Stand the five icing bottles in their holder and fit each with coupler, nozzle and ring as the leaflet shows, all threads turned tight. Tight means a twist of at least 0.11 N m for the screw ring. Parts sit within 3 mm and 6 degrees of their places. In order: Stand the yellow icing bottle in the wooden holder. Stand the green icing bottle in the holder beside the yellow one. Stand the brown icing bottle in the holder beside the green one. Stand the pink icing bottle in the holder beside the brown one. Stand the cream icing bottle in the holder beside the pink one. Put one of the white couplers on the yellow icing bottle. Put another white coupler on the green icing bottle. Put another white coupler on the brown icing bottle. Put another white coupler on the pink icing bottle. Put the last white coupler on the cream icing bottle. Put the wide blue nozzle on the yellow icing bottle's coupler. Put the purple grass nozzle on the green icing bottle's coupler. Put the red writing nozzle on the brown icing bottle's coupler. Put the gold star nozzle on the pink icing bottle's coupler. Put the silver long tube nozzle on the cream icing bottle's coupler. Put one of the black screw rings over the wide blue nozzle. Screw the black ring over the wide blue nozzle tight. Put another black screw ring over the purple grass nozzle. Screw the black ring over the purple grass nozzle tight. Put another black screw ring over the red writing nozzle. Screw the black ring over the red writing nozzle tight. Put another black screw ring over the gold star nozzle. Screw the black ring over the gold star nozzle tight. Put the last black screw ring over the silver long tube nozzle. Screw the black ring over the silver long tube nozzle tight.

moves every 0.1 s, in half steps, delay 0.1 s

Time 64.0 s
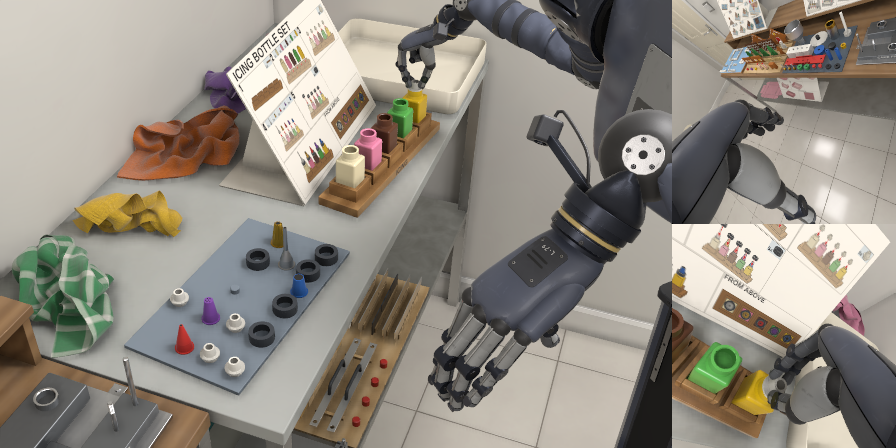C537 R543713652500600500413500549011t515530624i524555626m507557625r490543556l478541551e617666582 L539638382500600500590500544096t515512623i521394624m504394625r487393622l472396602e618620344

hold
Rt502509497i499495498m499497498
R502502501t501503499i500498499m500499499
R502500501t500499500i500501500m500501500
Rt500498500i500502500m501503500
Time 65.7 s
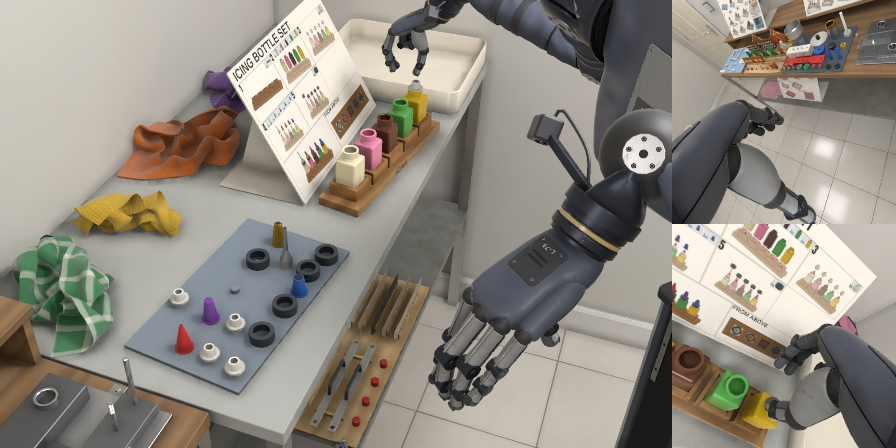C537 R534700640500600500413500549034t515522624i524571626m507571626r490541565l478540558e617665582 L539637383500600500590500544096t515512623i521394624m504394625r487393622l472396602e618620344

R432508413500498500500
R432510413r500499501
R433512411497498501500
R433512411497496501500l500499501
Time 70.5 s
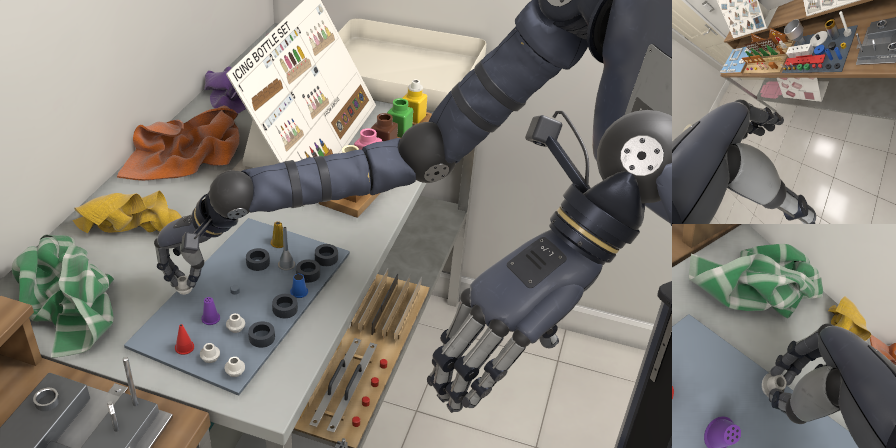C537 R441731520500600500408500539011t515532624i524559626m506557625r490540561l479539555e543681534 L539638382500600500590500544096t515512623i521394624m504394625r487393622l472396602e618620344

R566466583500502500500e560520577
R568474584r500501497l500501498
R567476586499502497500
R567476586499502497500
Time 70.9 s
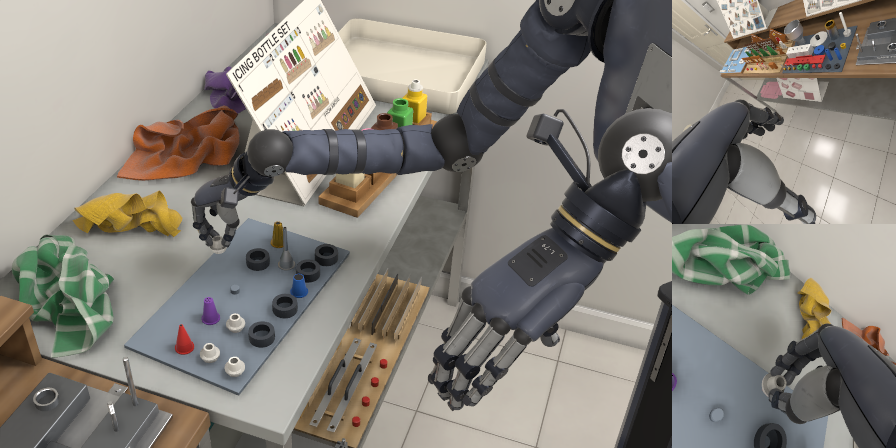C537 R455724538499600500408500540011t515532624i524559626m506557625r490540558l479540553e557685550 L539637383500600500590500544096t515512623i521394624m504394625r487393622l472396602e618620344

R568476584500502500500r500501498l500501499
R569478585500504500500
R569478585
R567478586501502498500i499492497r500502499l500501499
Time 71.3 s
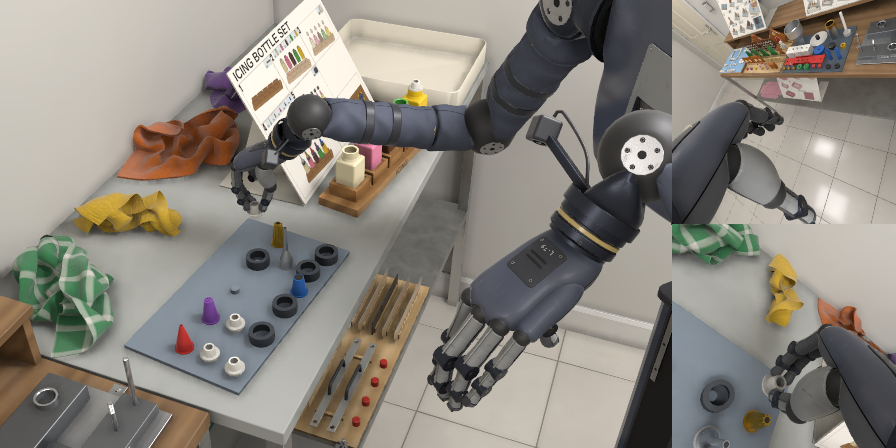C537 R470719556500600500409500542011t515532624i524559626m506557625r490541557l478541552e572684563 L539638383500600500590500544096t515512623i521394624m504394625r487393622l472396602e619620344

R567478586501504498500
R568478584
R568478584500502500500
R568478584500502500500
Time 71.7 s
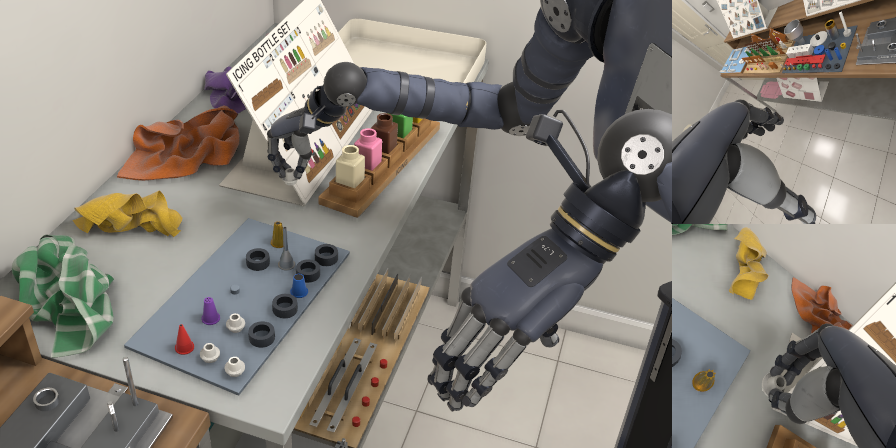C537 R485714575500600500410500544011t515532624i524558625m506557625r490543556l478542551e588680573 L539638383500600500590500544096t515512623i521394624m504394625r487393622l472396602e619620344

R568478584500504500500
R568478584
R568478584501502498500e563468527
R566476583501504498500e560466525
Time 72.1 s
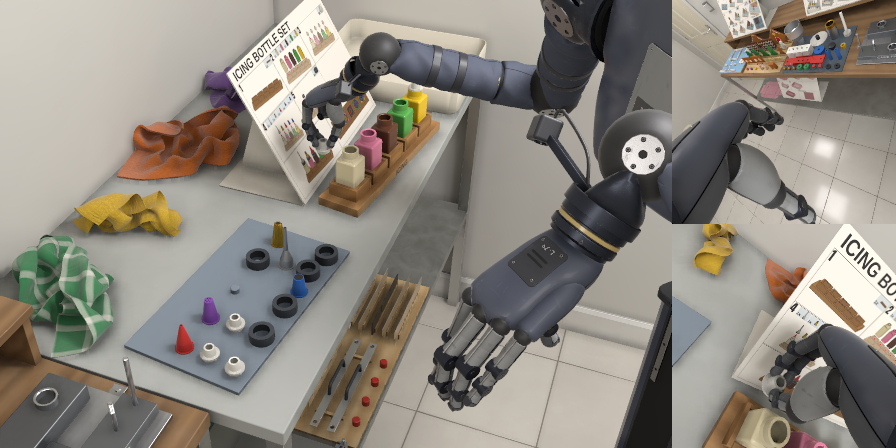C537 R500709593500600500411500546011t515532624i524558625m506557625r490543556l478542551e602674578 L539638383500600500590500544096t515512623i521394624m504394625r487393622l472396602e619620344

R568478584
R568478584500502500500
R568478584500502500500
R568480584500502500500
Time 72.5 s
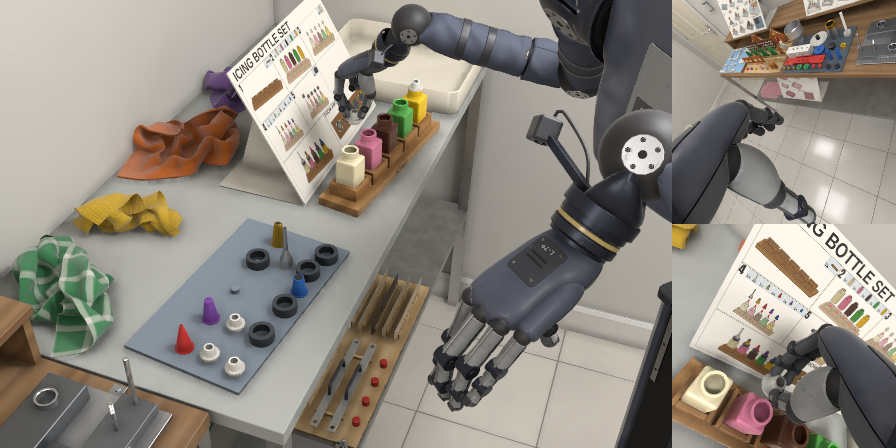C537 R514704612500600500412500547011t515532624i524558625m506557625r490543556l478542551e614667582 L539637383500600500590500544096t515512623i521394624m504394625r487393622l472396602e618620344

R569484585500502500500
R568490584500504500500
R563500581
R549516561
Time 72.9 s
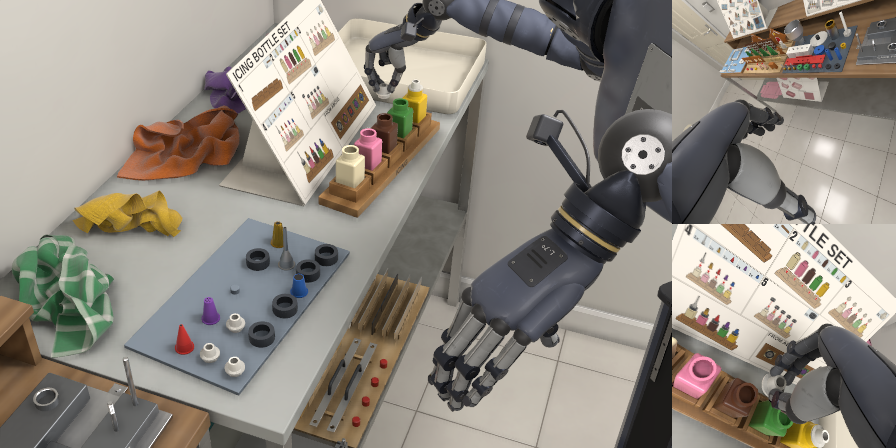C537 R529701630500600500413500549011t515532624i524558625m506557625r490543556l478542551e622661583 L539637383500600500590500544096t515512623i521394624m504394625r487393622l472396602e618620344

R531528538
R514522518
hold
R499502497
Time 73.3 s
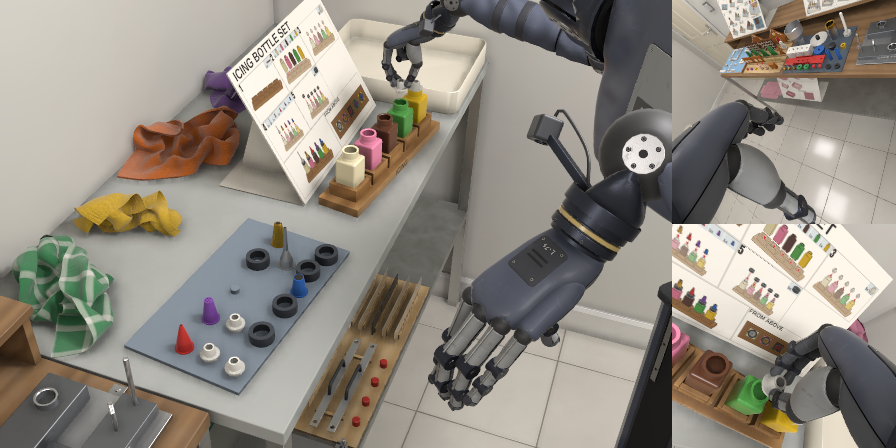C537 R535705638500600500413500549011t515532624i524558625m506557625r490543556l478542551e623661583 L539637383500600500590500544096t515512623i521394624m504394625r487393622l472396602e618620344

hold
hold
hold
R502512501505500503500t503511497i498491497
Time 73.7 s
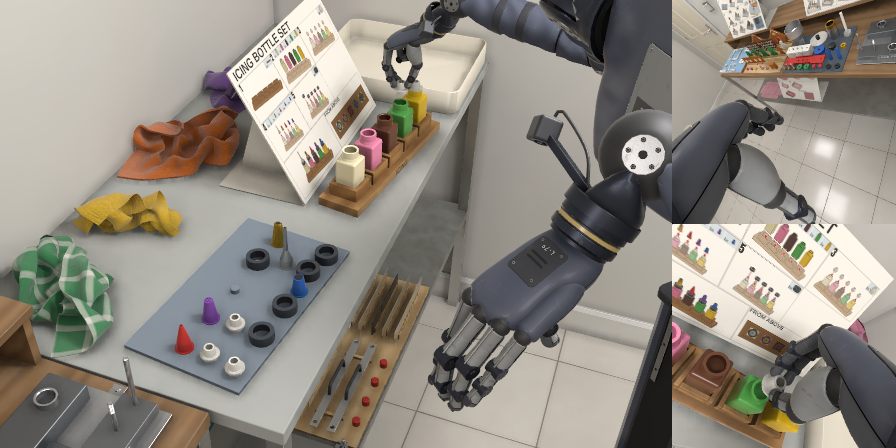C537 R535705637500600500413500550011t515532624i524558625m506557625r490543556l478542551e623661582 L539637383500600500590500544096t515512623i521394624m504394625r487393622l472396602e618620344

R503524499509500505500
R504530498509500505500
R503528499
R502524501
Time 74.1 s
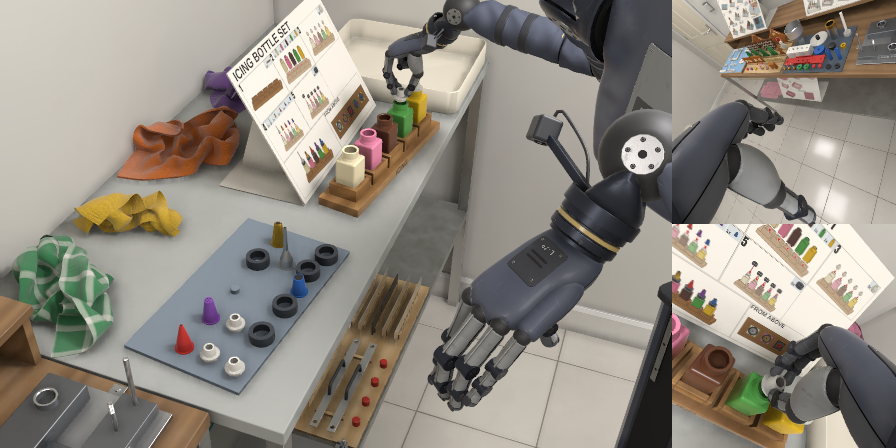C537 R536711637497600505413495549010t515532624i525558625m506556624r490543556l478542551e624665579 L539638383500600500590500544096t515512623i521394624m504394625r487393622l472396602e618620344

R500520500
R500514500
R500508500
hold
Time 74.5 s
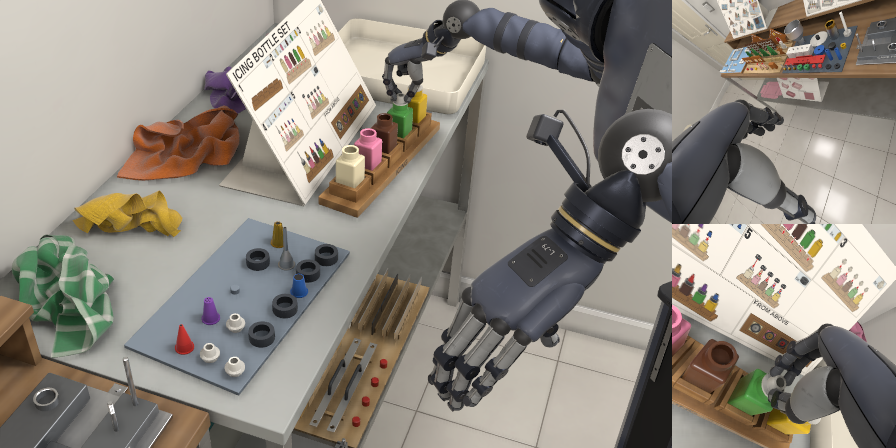C537 R535713637496600505413494549010t515532624i525558625m506556624r490543556l478542551e623666578 L539638382500600500590500544096t515512623i521394624m504394625r487393622l472396602e618620344

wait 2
R500506500t501506499i499496499m500499500
R503504499t500501500i500501500m500501500
Rt500499500i500502500m500502500
R500504500t500497500i500503500m500503500
Rt500496500i500504500m500504500
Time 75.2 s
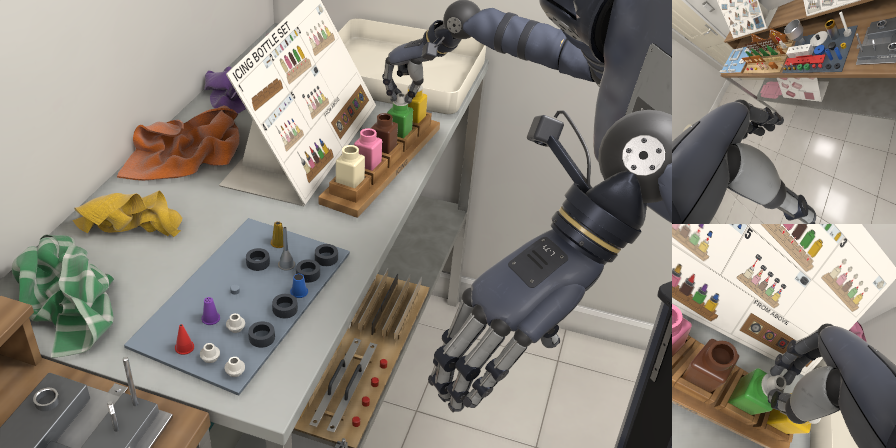C537 R536714637497600505413494549014t515531624i525560625m506558624r490543556l478542551e623666578 L539638382500600500590500544096t515512623i521394624m504394625r487393622l472396602e618620344

Rt500491500i500510500m500510500r500499502l500499501
Rt500488500i500511500m500511501r500497503l501497503
R500496500t500488500i499508500m500509501r500498506l500499504
R501476498t500497500r500499504l500499503
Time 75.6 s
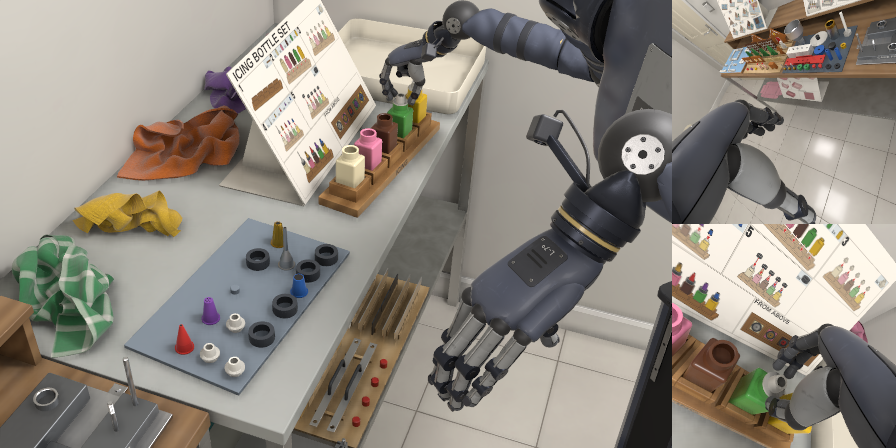C537 R536714637497600505413495549036t515520624i524571626m506569625r490540559l478540554e623666578 L539637383500600500590500544096t515512623i521394624m504394625r487393622l472396602e618620344

R498452496t500502500r500500503l500501504
R492428486t500504500r500500502l501499504
R485416474l501499504e499496506
R478422460500496500500r500500502e488510500
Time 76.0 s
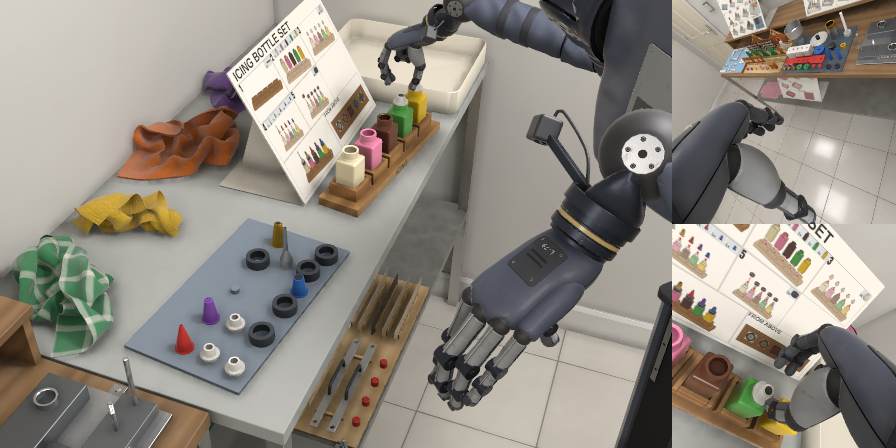C537 R534700634497600505413495549035t515522624i524571626m506571625r490540563l479539558e624663580 L539637383500600500590500544096t515512623i521394624m504394625r487393622l472396602e618620344

R471438444500492500500r500500502e486506503
R463458430498490499500
R456476419498488499500r500500502
R452494411498488499500
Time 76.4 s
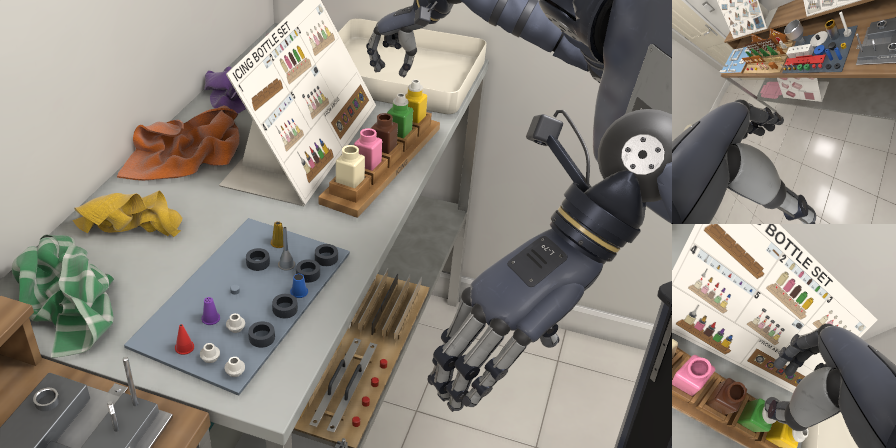C537 R526690620497600505410495543034t515522624i524571626m506571625r491540565l479539559e621664581 L539637383500600500590500544096t515512623i521394624m504394625r487393622l472396602e618620344

R451506408498488499500
R449512407498486499500
R449512407498486499500
R451512408498486499500
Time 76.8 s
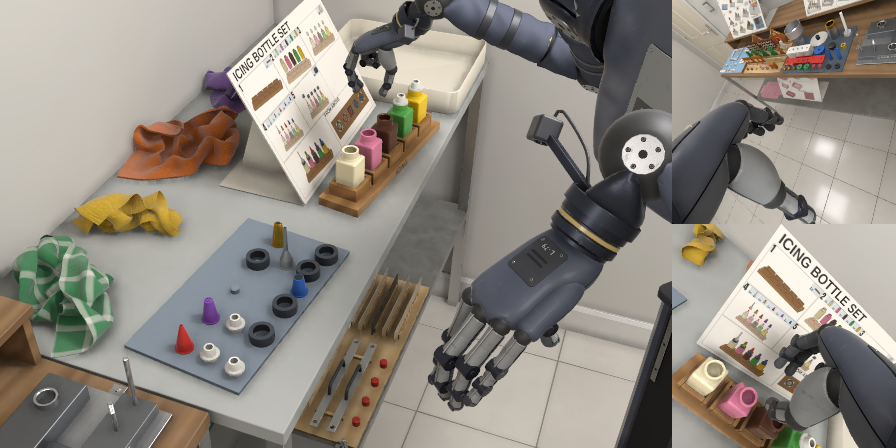C537 R515692600497600504406496534034t515522624i524571626m506571625r491540566l479539559e615668580 L539637383500600500590500544096t515512623i521394624m504394625r487393622l472396602e618620344

R451512408500484500500
R451514408500484500500
R452514407498484499500
R452512407498484499500
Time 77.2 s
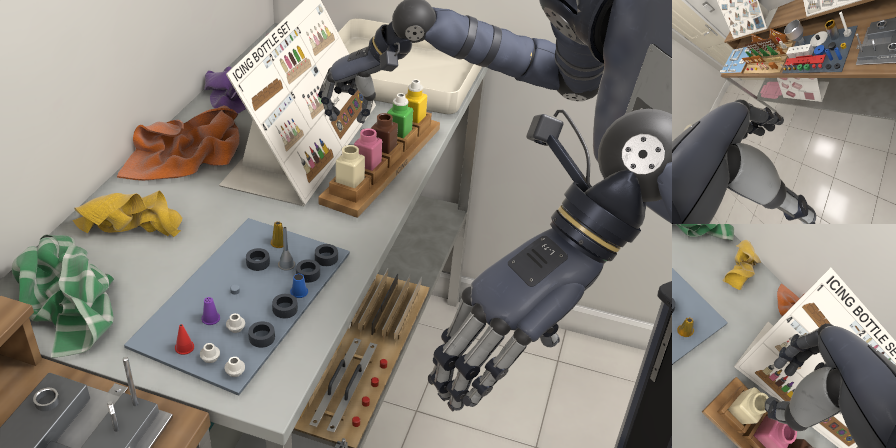C537 R505695579498600503403497523034t515522624i524571626m506571625r491540566l479539559e605672581 L539637383500600500590500544096t515512623i521394624m504394625r487393622l472396602e618620344

R451512408498484499500
R451512408497484501500
R451512408498484499500
R451512408498484499500
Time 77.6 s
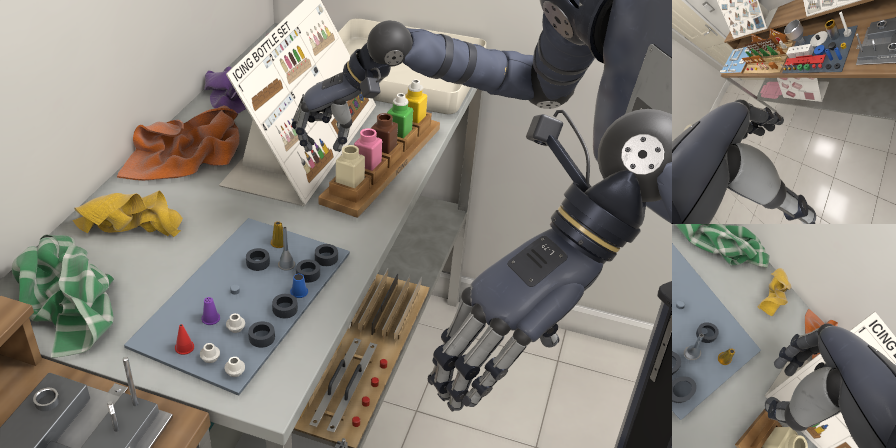C537 R494697559498600502401498511034t515522624i524571626m506571625r491540566l479539559e591675579 L539637383500600500590500544096t515512623i521394624m504394625r487393622l472396602e618620344

R449512407498484499500
R451512408498484499500
R451512408498484499500
R452512407498486499500
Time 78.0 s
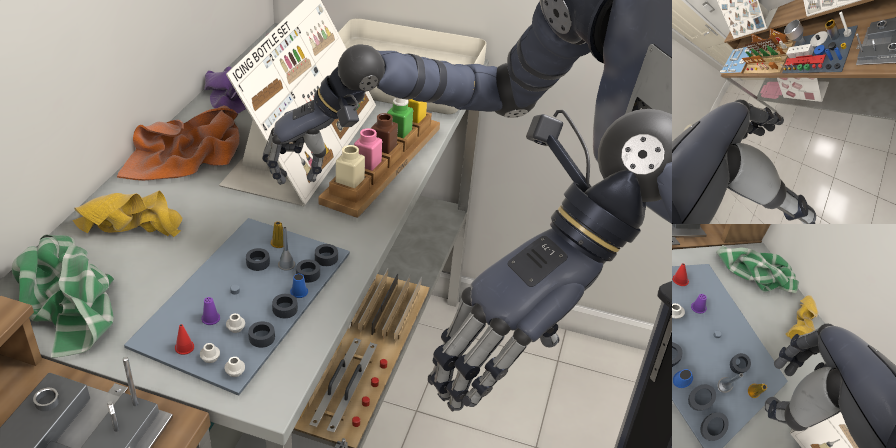C537 R483700539499600501400499499034t515522624i524571626m506571625r491540566l479539559e575677575 L539638383500600500590500544096t515512623i521394624m504394625r487393622l472396602e618620344

R452512407497486501500
R452514407497486501500
R451518408500486500500
R452526411500486500500
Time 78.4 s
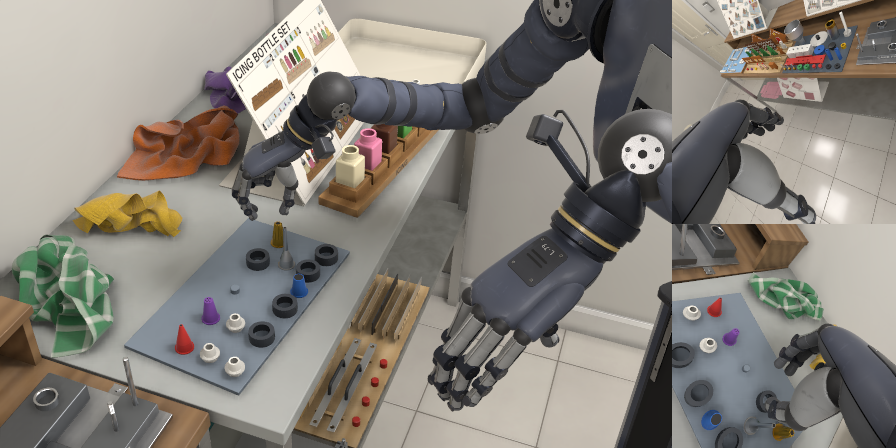C537 R472704519500600501401500488034t515522624i524571626m506571625r491540566l479539559e560680564 L539637383500600500590500544096t515512623i521394624m504394625r487393622l472396602e618620344

R456536416498488499500
R462554425497490501500
R467570435499490502500
R477584453
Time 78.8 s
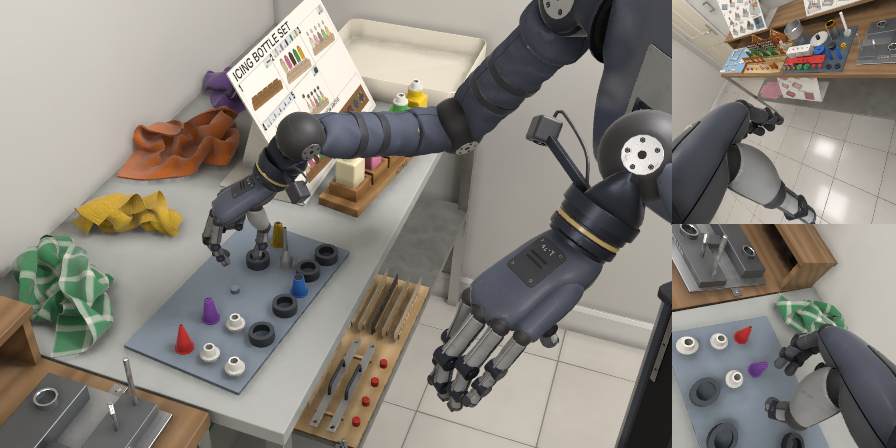C537 R463715502500600501402501480034t515522624i524571626m506571625r491540566l479539559e552682551 L539638383500600500590500544096t515512623i521394624m504394625r487393622l472396602e618620344

R485586472
R492574486
R499556494
R502530501
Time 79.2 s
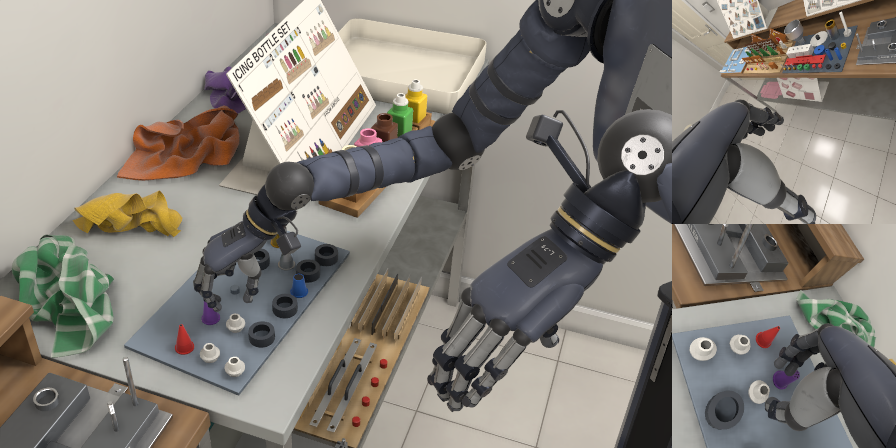C537 R461730498500600501402500479034t515522624i524571626m506571625r491540566l479539559e552684545 L539638383500600500590500544096t515512623i521394624m504394625r487393622l472396602e618620344

R502508501500498500500
hold
hold
R501514503t500505500i500495500m500495500
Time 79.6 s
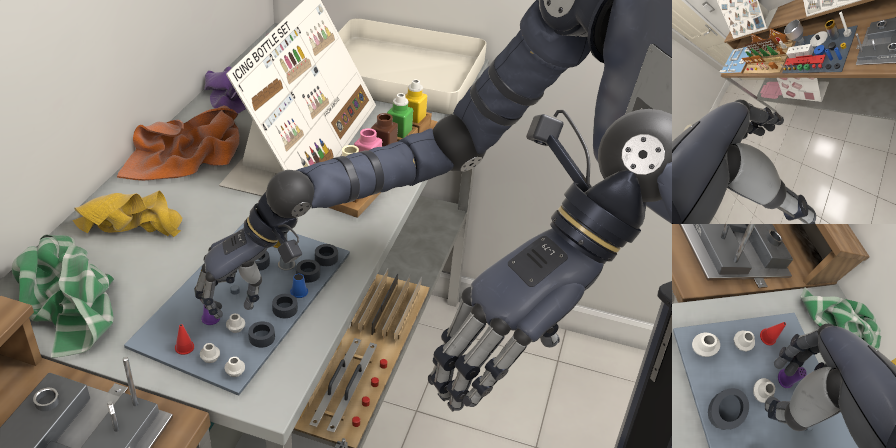C537 R461731498500600501402500478034t515522624i524571626m506571625r491540566l479539559e553684545 L539638383500600500590500544096t515512623i521394624m504394625r487393622l472396602e618620344

R500528504
R501532503i500494500m500495500
R501526503497502501500t500504500i500494500m500495500
R502518501t500504500i500494500m500495500
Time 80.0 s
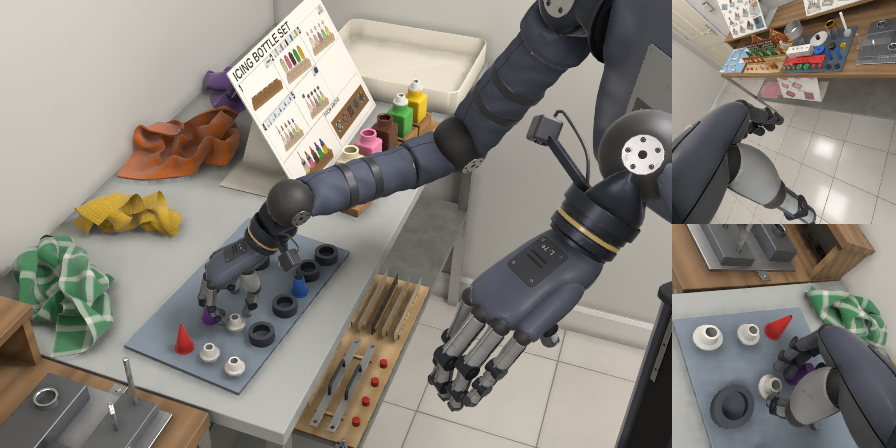C537 R461737498500600500402500479023t515527624i524565626m506565626r491540566l479539559e554685545 L539638383500600500590500544096t515512623i521394624m504394625r487393622l472396602e618620344

R500510500500500500500i500494500m500495500
R500504500t500504500i500494500m500494500
R500502500t500499500i500494500m500494500
Ri500494500m500499499
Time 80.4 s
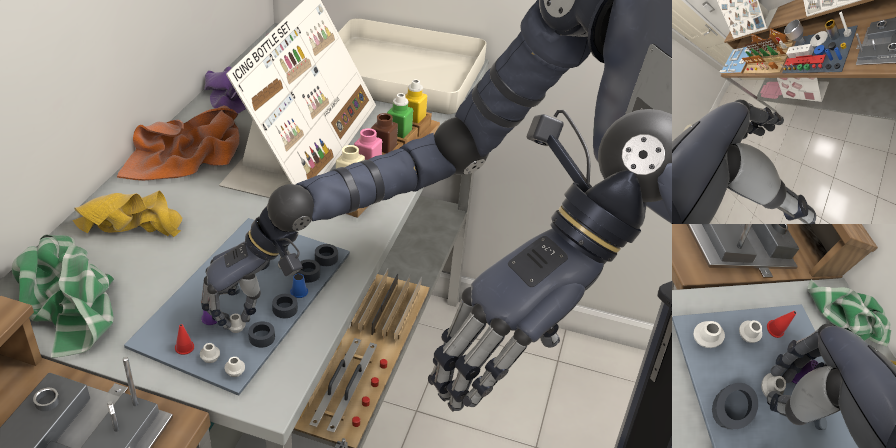C537 R461738498500600500402500479016t515529625i524558626m506560627r491540566l479539559e554685544 L539637383500600500590500544096t515512623i521394624m504394625r487393622l472396602e618620344

Rt500504499i500498499m500498498
R502500501t501511498i499499499m500497498r499500499l500500499
R502480504t501515496i499498498m500495498r500500497l501500497
R505456510i499496498m500493497
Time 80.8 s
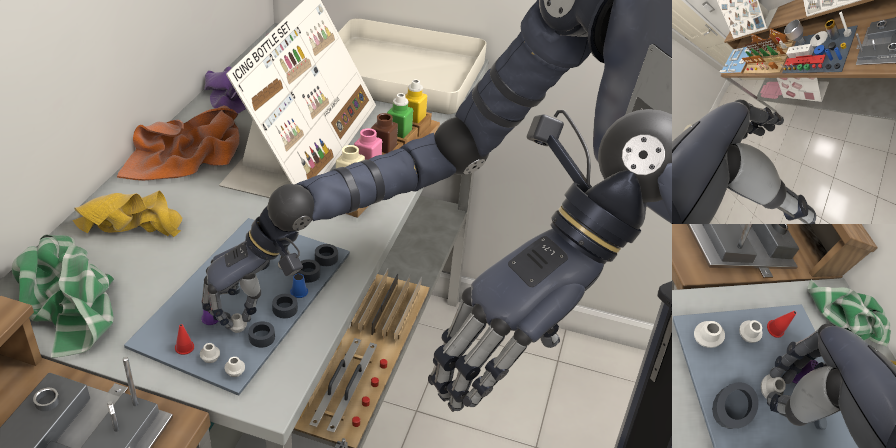C537 R461737499500600500402500479012t515531624i524559626m506557625r490540565l479539558e554685545 L539638383500600500590500544096t515512623i521394624m504394625r487393622l472396602e618620344

R513434529500504500500t502509498i498492498m500496499r500500497
R526426549500506500500t501506499i498491497m500497499r500500497l501500497
R537432570500510500500
R544446584500514500500t502509498r500500497
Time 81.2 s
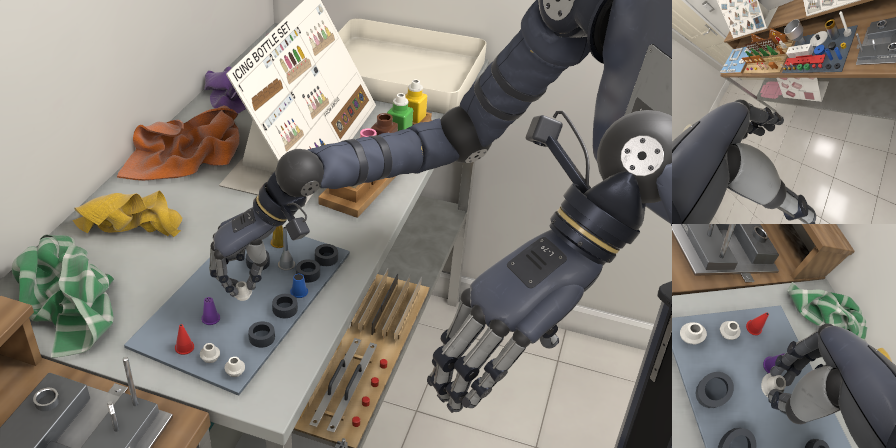C537 R466722508500600500401500483012t514531624i524558626m506556624r491540561l480539555e558683555 L539638382500600500590500544096t515512623i521394624m504394625r487393622l472396602e618620344

R547462591500514500500t502511497r500500497l500500498
R550472594500516500500t502512497m500497499
R550476597501516498500i498492497r499501498l500501498
R550478597501518498500i498491497
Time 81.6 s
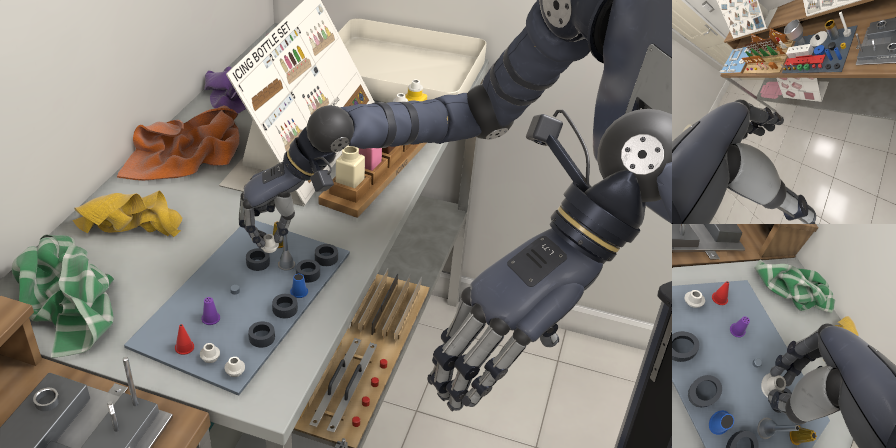C537 R477715529500600500400500495011t515532624i524559626m506556625r491540558l479539553e571680569 L539638383500600500590500544096t515512623i521394624m504394625r487393622l472396602e618620344

R550480597501518498500
R550480597500518500500r500501499l500501499
R550480597500518500500
R551480595501520498500
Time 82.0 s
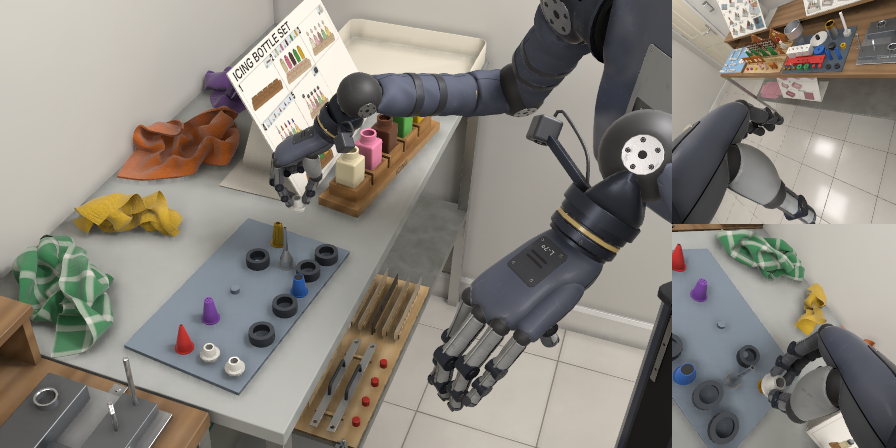C537 R488711550499600499400499509011t515532624i524558626m506556625r490541557l479541552e586676579 L539638383500600500590500544096t515512623i521394624m504394625r487393622l472396602e618620344

R551480595501520498500t503511497r500501499l500501499
R550480597500520500500
R550480597500518500500
R551480595501518498500t502509498i499492498m500498499r499501499
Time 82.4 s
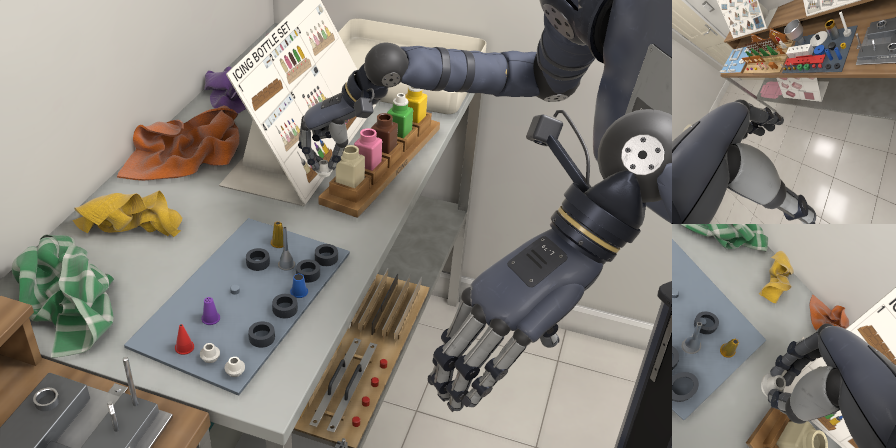C537 R499706571500600499403500523011t515532624i524558626m506556625r490542556l478542551e601671583 L539638383500600500590500544096t515512623i521394624m504394625r487393622l472396602e618620344

R551480595501518498500t501507498i499493498
R550480597500518500500t501508498
R550480597500518500500t501507498r500501500
R550482597501518498500
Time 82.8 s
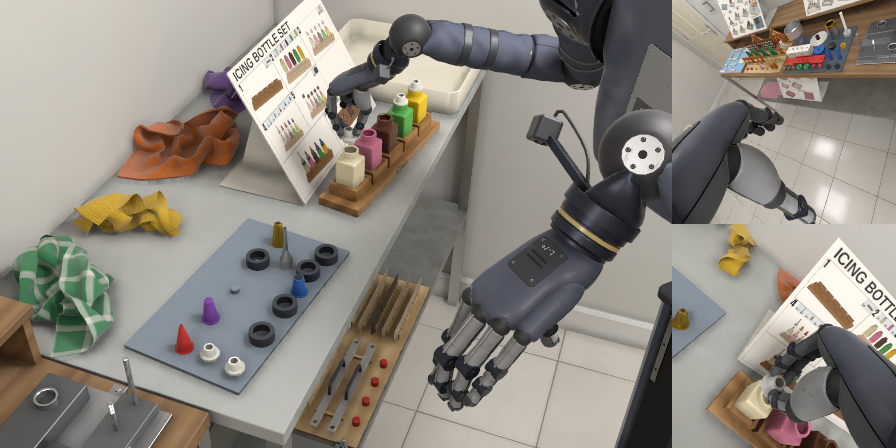C537 R510702592500600499407500536011t515531624i524558626m506556625r490543556l478542551e613666584 L539638383500600500590500544096t515512623i521394624m504394625r487393622l472396602e618620344

R550482597501516498500
R550488597500516500500t502508498l500500501e537472504
R550500594502514501500e527492491
R547514588501512498500e514514481
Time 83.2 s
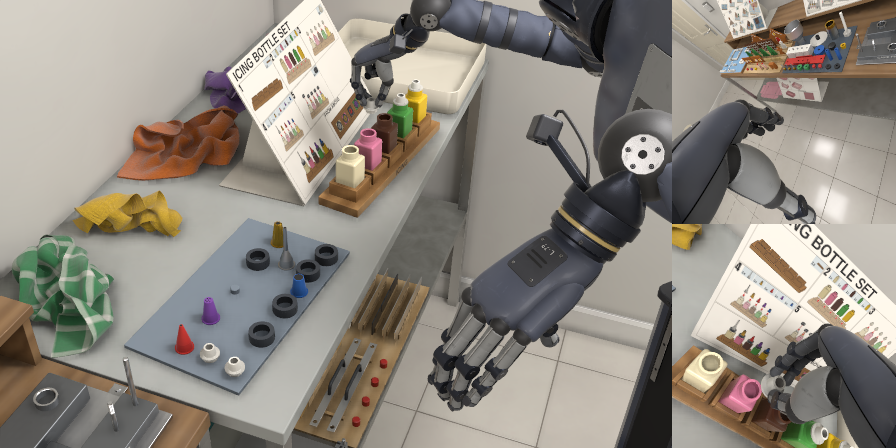C537 R522699613500600500412500547011t515531624i524558626m506556625r490543556l478542551e620662583 L539637383500600500590500544096t515512623i521394624m504394625r487393622l472396602e618620344

R531530559t502510497i498493497e506518483
R516540531500502500500t502511497i498492497
R507528511t502510497i498493497l501500500
Rt501507498i499493498m500499499
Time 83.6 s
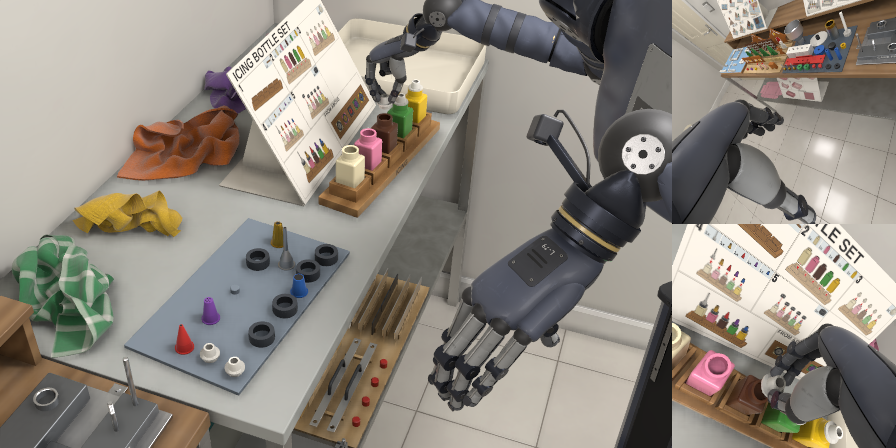C537 R526706622500600499413501550011t515532624i524558626m506556625r490543556l478542551e621665581 L539638383500600500590500544096t515512623i521394624m504394625r487393622l472396602e618620344

R500500500
hold
R500502500502500501500
R500516500505500503500
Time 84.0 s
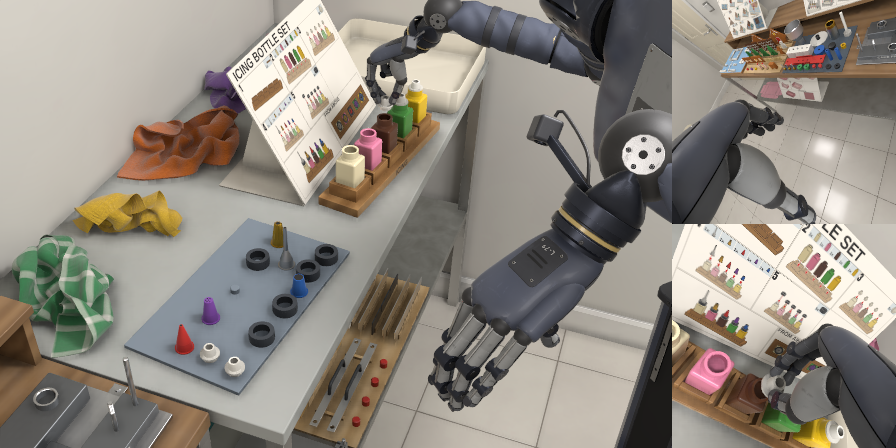C537 R526706622500600500413500550011t515531624i525558626m506556624r490543556l478542551e621665580 L539637383500600500590500544096t515512623i521394624m504394625r487393622l472396602e618620344

R503532499510500506500
R504536500
R503530499504500505500
R500522500
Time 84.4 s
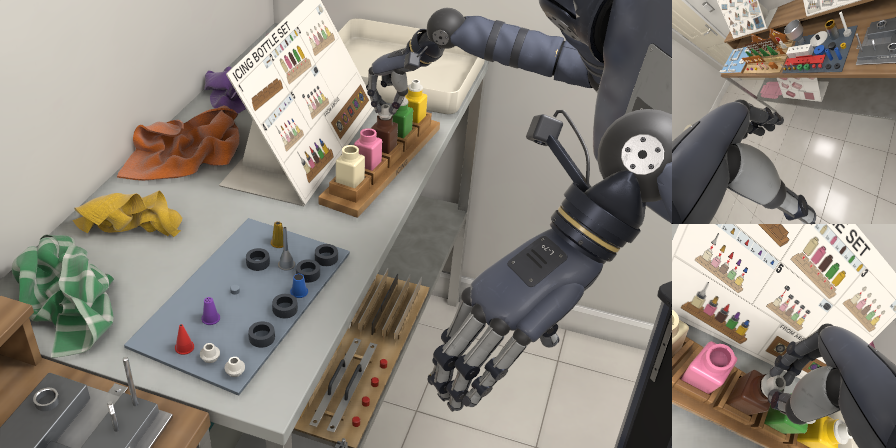C537 R527713622496600505413494549011t515531624i525558626m506556624r490543556l478542551e623668576 L539638383500600500590500544096t515512623i521394624m504394625r487393622l472396602e618620344

R500514500
R502510501t503509498
Rt503510498m500498500
Rt503511497i498493497
Rt503512497m500497499
Rt502509498i498494498m500498499
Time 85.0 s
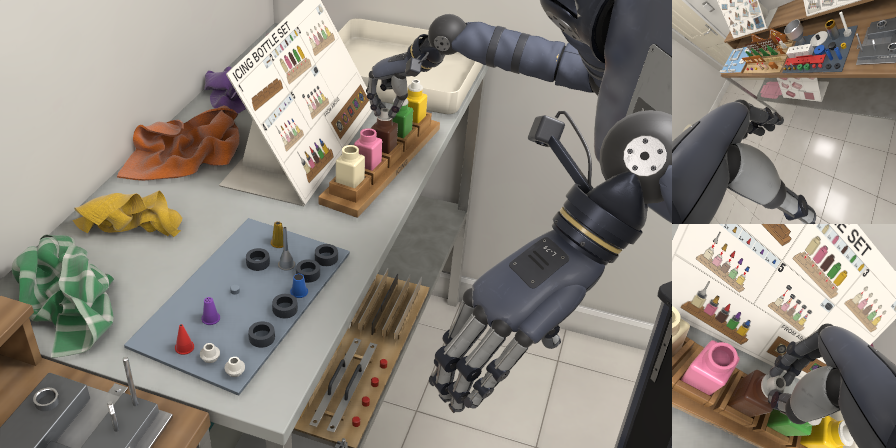C537 R526714622495600506413493549011t515531624i524558625m506556625r490543556l478542551e623669575 L539638382500600500590500544096t515512623i521394624m504394625r487393622l472396602e618620344

R502508501499500497500t501503500i500498500m500499500
R502506501t500499500i500501500m500501500
Rt500497500i500502500m500502500
Rt500496500i500503500m500504500
Rt500495500i500504500m500505500
